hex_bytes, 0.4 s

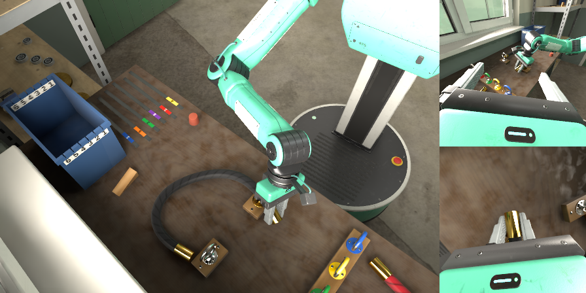R 91 767 283, -9 93 -36, -80 -29 -53, 27. L 423 531 232, -98 17 6, 9 20 97, 110. Camera 805, -5 84 54, 100 6 0

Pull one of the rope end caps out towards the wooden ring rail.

A8B6C58A48D588967BFFF800800800800800800000
